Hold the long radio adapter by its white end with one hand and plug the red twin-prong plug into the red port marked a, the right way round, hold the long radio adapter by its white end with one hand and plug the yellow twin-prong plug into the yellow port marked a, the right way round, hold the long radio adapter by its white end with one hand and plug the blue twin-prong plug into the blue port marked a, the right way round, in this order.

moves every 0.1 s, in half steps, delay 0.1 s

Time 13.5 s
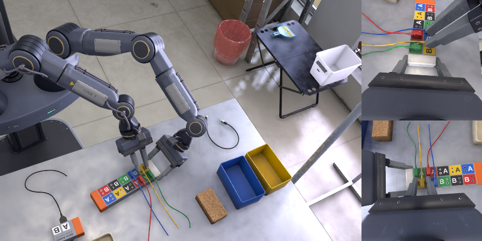C555 R512796397534582454419500441023e423715441 L520805400441568457440500580070e506730478

R498512500 L496512499
L496512501502500498500
hold
R498500500500500500477
R498498500
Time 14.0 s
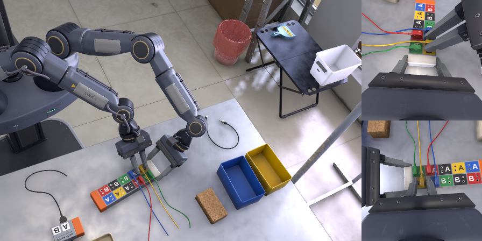C555 R512798397534582454419500441023e423716441 L520805400441568457440500580070e506731477

hold
hold
hold
hold
hold
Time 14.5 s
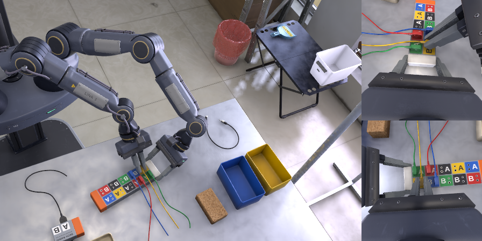C555 R512798397534582454419500441009e423716441 L520805400441568457440500580070e506731477

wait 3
R498492500
R498484502
R498476502
R498466502
R498458502
R496458499
R484470481 L496504501500500500500
